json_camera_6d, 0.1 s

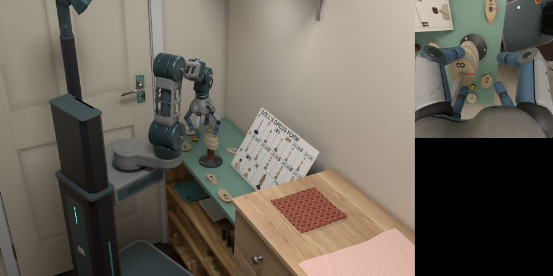R -22 -39 2285, 0 86 51, -95 -16 26, 87, tips 0 -60 157, 46 0 156, 0 46 156, -62 0 158. Base. Camera 1300, 0 -86 -50
{"arm": {"position": [-0.022, -0.039, 2.285], "rotation": [-0.301, 0.488, -0.819, -0.953, -0.155, 0.258], "gripper": 0.087, "thumb": [0.000, -0.060, 0.157], "index": [0.046, 0.000, 0.156], "middle": [0.000, 0.046, 0.156], "ring": [-0.062, 0.000, 0.158]}, "base": [0.000, 0.000, 0.000]}

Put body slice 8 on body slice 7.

{"arm": {"position": [-0.021, -0.038, 2.285], "rotation": [-0.293, 0.490, -0.821, -0.956, -0.151, 0.251], "gripper": 0.089, "thumb": [0.000, -0.062, 0.157], "index": [0.048, 0.000, 0.156], "middle": [0.000, 0.048, 0.156], "ring": [-0.064, 0.000, 0.158]}, "base": [0.000, 0.000, 0.000]}
